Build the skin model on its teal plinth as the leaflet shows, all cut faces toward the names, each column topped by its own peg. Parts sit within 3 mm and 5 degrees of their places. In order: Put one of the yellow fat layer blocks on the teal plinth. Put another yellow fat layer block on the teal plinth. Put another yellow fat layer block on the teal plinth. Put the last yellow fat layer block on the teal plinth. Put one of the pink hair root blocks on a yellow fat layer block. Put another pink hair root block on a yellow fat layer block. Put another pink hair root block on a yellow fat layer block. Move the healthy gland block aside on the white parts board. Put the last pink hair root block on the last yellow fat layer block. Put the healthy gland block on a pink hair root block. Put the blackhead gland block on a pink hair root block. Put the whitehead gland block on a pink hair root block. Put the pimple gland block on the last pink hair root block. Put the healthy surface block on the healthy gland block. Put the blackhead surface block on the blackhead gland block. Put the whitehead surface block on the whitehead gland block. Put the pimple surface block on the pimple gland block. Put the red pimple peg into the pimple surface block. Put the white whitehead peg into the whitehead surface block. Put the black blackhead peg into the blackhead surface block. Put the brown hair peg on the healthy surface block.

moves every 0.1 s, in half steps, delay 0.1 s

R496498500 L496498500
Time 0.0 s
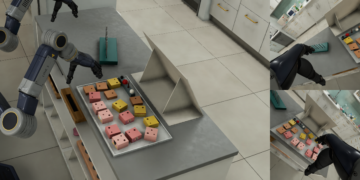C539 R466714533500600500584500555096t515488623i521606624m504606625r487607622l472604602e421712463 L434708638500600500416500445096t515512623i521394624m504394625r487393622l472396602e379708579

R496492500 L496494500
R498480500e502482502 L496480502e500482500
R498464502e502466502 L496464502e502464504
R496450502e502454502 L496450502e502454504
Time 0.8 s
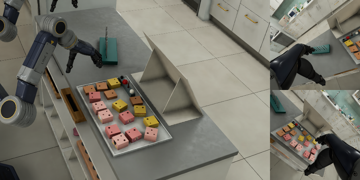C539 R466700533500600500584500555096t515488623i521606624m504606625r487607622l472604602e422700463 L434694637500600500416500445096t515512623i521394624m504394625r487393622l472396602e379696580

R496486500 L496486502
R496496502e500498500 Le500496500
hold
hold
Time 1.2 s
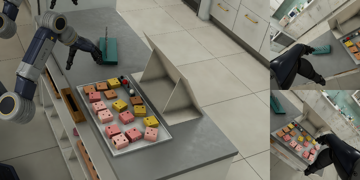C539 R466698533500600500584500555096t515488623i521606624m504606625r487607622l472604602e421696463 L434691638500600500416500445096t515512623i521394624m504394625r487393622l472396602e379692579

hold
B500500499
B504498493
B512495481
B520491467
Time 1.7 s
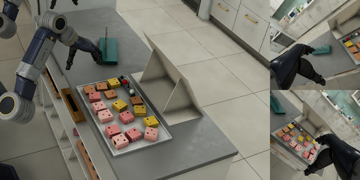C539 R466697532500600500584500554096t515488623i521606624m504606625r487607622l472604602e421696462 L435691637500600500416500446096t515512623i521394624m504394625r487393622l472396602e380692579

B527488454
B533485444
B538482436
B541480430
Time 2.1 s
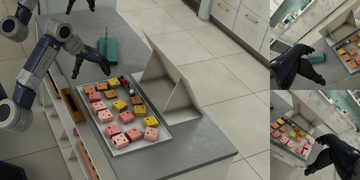C539 R476698515500600500590500543096t515488623i521606624m504606625r487607622l472604602e422696451 L458691623500600500410500457096t515512623i521394624m504394625r487393622l472396602e396691572

B542479426
B542479425
B541480427
B539481432
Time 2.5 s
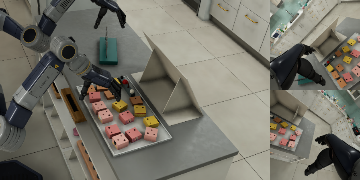C539 R486698482500600500597500522096t515488623i521606624m504606625r487607622l472604602e419696432 L492691592500600500402500478096t515512623i521394624m504394625r487393622l472396602e420691556

B535483440
B529486450
B522490462
B515494475
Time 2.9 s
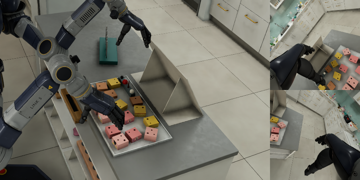C539 R489698454500600500600500504096t515488623i521606624m504606625r487607622l472604602e413696418 L515691560499600500400499496096t515512623i521394624m504394625r487393622l472396602e437691539

B507497488
hold
hold
hold
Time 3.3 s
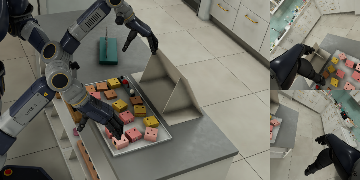C539 R488698447500600500600500499096t515488623i521606624m504606625r487607622l472604602e411696414 L519691552500600500400500501096t515512623i521394624m504394625r487393622l472396602e441691534

hold
hold
hold
hold
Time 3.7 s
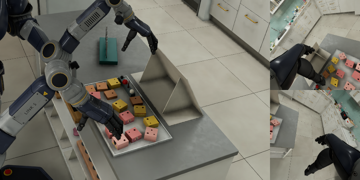C539 R488698447500600500600500499096t515488623i521606624m504606625r487607622l472604602e412696414 L519691552500600500400500501096t515512623i521394624m504394625r487393622l472396602e441691534

hold
L502520500500496500500t500494501i500506501m500507500r500507500l500505503
L512546497500492500500t500489501i500512501m500512500r500512500l500509505
L520574496500488500500t500488501i500513501m500512500r500512500l500509504
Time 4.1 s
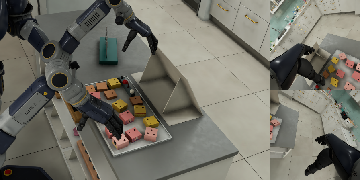C539 R488697447500600500600500499096t515488623i521606624m504606625r487607622l472604602e412696414 L520693552500600500400500500096t515511623i521396625m504395625r488395622l472397603e441693534

L527592494500484500500t500488500i500511500m500512500r500512500l501510504
L527602492500484498500t500492501i500503500m500502500r500506500l501505502e486562499
L527602492500484498500t500498500i500501500m500502500r500502500l500504502
L527600494498482498500t500493500i500503500m500502500r500502500
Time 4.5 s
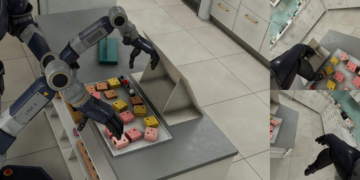C539 R488698447500600500600500499096t515488623i521606624m504606625r487607622l472604602e412696414 L525709551499600500400499491072t515497624i521411626m504410625r488409622l472408608e439705534

L527602494498482500500t501482499i500510500m500507500
L529602495500484500500t500498500i500501500m500501500
L529600493500484498500t500506500i500498500m500501500e495540514
L527600492500482498500t499510500
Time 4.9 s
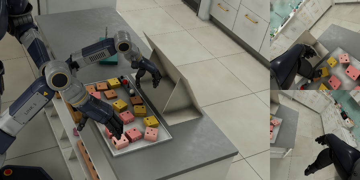C539 R488698447500600500600500499096t515488623i521606624m504606625r487607622l472604602e412696414 L532734548499600500403499477054t516484625i521416626m504413625r488412622l472410609e437717537

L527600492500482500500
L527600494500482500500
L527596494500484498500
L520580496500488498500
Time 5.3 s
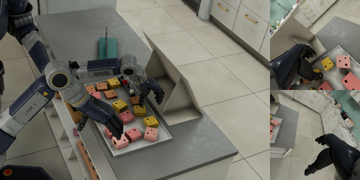C539 R488698447500600500600500499096t515488623i521606624m504606625r487607622l472604602e412696414 L538756546499600500407499464066t515494625i521413626m504413625r488412622l472411609e438724541

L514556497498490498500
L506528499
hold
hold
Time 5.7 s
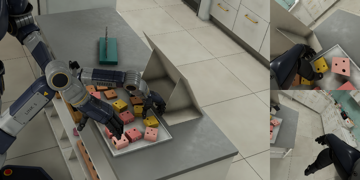C539 R488698447500600500600500499096t515488623i521606624m504606625r487607622l472604602e412696414 L542770545500600500410500457066t515494625i521413626m504413625r488412622l472411609e440727545

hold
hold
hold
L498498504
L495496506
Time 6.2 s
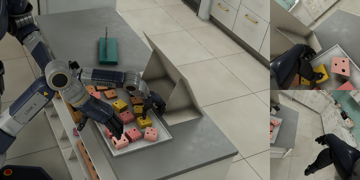C539 R488698447500600500600500499096t515488623i521606624m504606625r487607622l472604602e412696414 L542770545500600500410500457066t515494625i521413626m504413625r488412622l472411609e440727545

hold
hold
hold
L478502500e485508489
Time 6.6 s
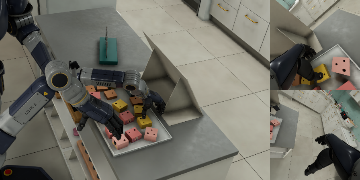C539 R488698447500600500600500499096t515488623i521606624m504606625r487607622l472604602e412696414 L542769546500600500410500457066t515494625i521413626m504413625r488412622l472411609e440727545

L460510500e467522483
L462528501e471524489
L478540502502498500500t500496500i500503500m500504500r500504500l500503500e484520503
L490546503t500489500i500511500m500511500r500512500l500511500
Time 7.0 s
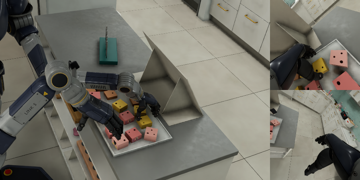C539 R488697447500600500600500499096t515488623i521606624m504606625r487607622l472604602e412696414 L536774545500600500410500457066t515494625i521413626m504413625r488412622l472411609e434731542

L496542502t500489500i500511500
L498524502t500493500i500503500m500502500r500505500l500504499
Lt501484497i500506499m500503499r500502500l500501499
Lt502472493i500512498m500506498r500503499
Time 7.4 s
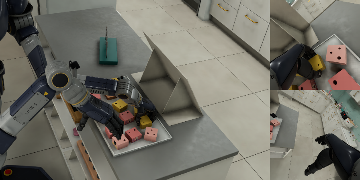C539 R488698447500600500600500499096t515488623i521606624m504606625r487607622l472604602e412696414 L535781545500600501410500456050t515486625i521421626m504421625r488422622l472421610e433734544

L498500502t502471493i500515497m500508498r500505499
Lt501471493i499518497m500511498l500502500
Lt501473494i499517497l500503500
L498496504t500477495i500514498m500509499r500504500l500503500
L498478504t500480496i500511499m500507499r500503500
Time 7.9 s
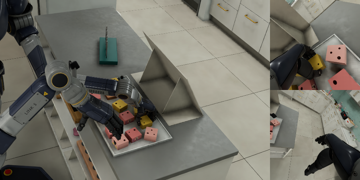C539 R488698447500600500600500499096t515488623i521606624m504606625r487607622l472604602e412696414 L535781545500600501410500456047t516483624i520421625m504422625r487423621l472424609e433734544

L495458506t499484497i500509499m501506499
L487438527498502500500t499487498i500508499m501505499
L479430554500506500500t498488498i500507499r501502500
L469446579500508500500t498489498
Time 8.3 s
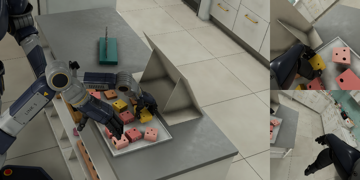C539 R488698447500600500600500499096t515488623i521606624m504606625r487607622l472604602e412696414 L534771549500600500410500457048t516484624i521421625m504422626r487423622l472425609e432733543

L461468595500508500500t498488498e488516503
L458480605500508502500t499486498i500507499e491516507
L458480603500508502500t500483498i500508499e501514512
L458480603500508500500t501482497i500509499m500506499r500503499e506514519
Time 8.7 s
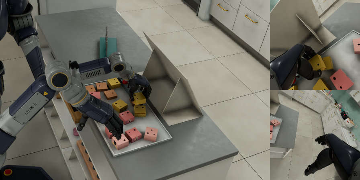C539 R488698447500600500600500499096t515488623i521606624m504606625r487607622l472604602e412696414 L526764570500600500407500463048t514484624i521422625m504422626r488422622l472425609e429736543

L460478603500510500500e514510521
L460478605500510500500t501483497i500508499e522506524
L458480605500508500500e528502529
L458480605500508502500t500484498m500505499r500502500e533500533
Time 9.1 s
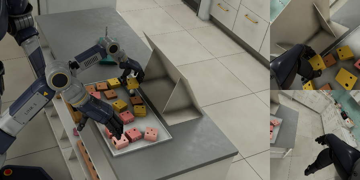C539 R488698447500600500600500499096t515488623i521606624m504606625r487607622l472604602e412696414 L518760592500600500405500470047t515484624i521422625m504422626r488422621l472425609e432739548

L460480603500508502500e539496540
R498500502 L460480603500508500500e542494544
L458480603500508500500e546490548
L458480605500510500500t500485498i500507499e549486557
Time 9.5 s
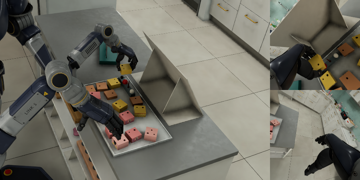C539 R488698447500600500600500499096t515488623i521606624m504606625r487607622l472604602e412696414 L509755614500600500403500475048t515484625i521422625m504422626r488422622l472425609e440739556

L460480605500510500500t500486498e548484565
L460480603500508500500e546482572
L458482603500508500500e543480578
L458482603500508500500e539476584
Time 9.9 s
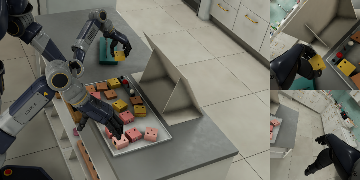C539 R488698447500600500600500499096t515488623i521606624m504606625r487607622l472604602e411696414 L501751636500600500402500482048t515484625i521422625m504422626r488422622l472425609e450735570

L458482603500508500500e534474589
L458482603500508500500e525472595
L459486601500508500500e517472596
L464494589502508500500e508478583
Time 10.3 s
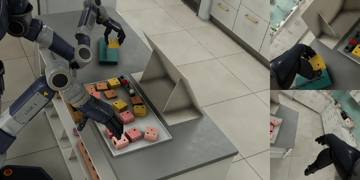C539 R488698447500600500600500499096t515488623i521606624m504606625r487607622l472604602e411696414 L493748658500600500401500488048t515484625i521422625m504422626r488422622l472425609e458730589

L472502570502506500500
L484508539
L493510515
L496508502
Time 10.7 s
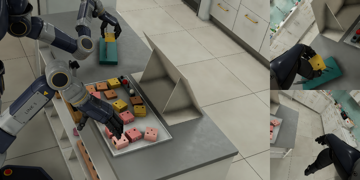C539 R488698447500600500600500499096t515488623i521606624m504606625r487607622l472604602e412696414 L488749671500600500400500492048t515484625i521422625m504422626r488422622l472425609e458726603

hold
hold
hold
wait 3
L498500498
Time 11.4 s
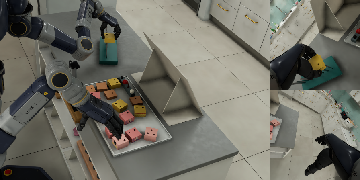C539 R488698447500600500600500499096t515488623i521606624m504606625r487607622l472604602e412696414 L488750671500600501400500492048t515484625i521422625m504422626r488422622l472425609e458727603

hold
hold
hold
L496500498500506498500
L495504493500508498500
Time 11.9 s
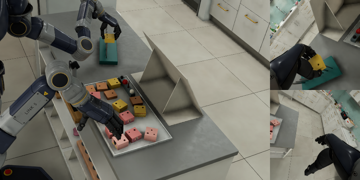C539 R488698447500600500600500499096t515488623i521606624m504606625r487607622l472604602e412696414 L488750671500600501400500492048t515484625i521422625m504422626r488422622l472425609e458727603

L495508493500508498500
L496510496
L496512498
L496516500
